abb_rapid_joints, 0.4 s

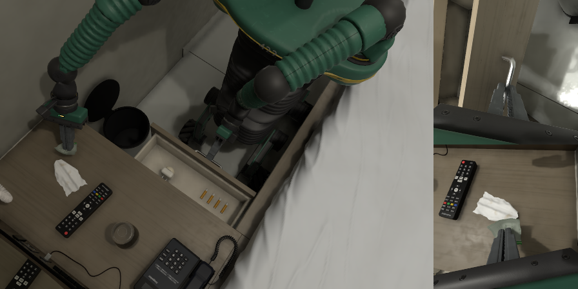R joints 18 84 -8 49 50 33 102, 700 -358 191, 44 17 -88, 36 -93 0, 2. L joints -23 104 20 95 28 -72 79, 414 -2 40, 72 1 -69, -69 -1 -72, 10. Torso joints 482. Base. Camera 832 142 1192, -38 -12 -92, -56 82 13
T_ROB_R: MoveAbsJ [17.6,84.3,-8.3,49.4,50.3,33.0,101.9], vmax, fine, tool0;
T_ROB_R: g_MoveTo 1.6;
T_ROB_L: MoveAbsJ [-23.1,103.9,20.3,95.4,28.2,-72.5,79.0], vmax, fine, tool0;
T_ROB_L: g_MoveTo 9.8;
Set_torso [482.4];
Set_base [0.0,0.0,0.0];

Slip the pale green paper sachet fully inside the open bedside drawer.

T_ROB_R: MoveAbsJ [18.2,76.6,-6.9,59.7,50.9,31.6,98.7], vmax, fine, tool0;
T_ROB_R: g_MoveTo 1.9;
T_ROB_L: MoveAbsJ [-23.1,103.9,20.3,95.3,28.2,-72.2,78.8], vmax, fine, tool0;
T_ROB_L: g_MoveTo 0.0;
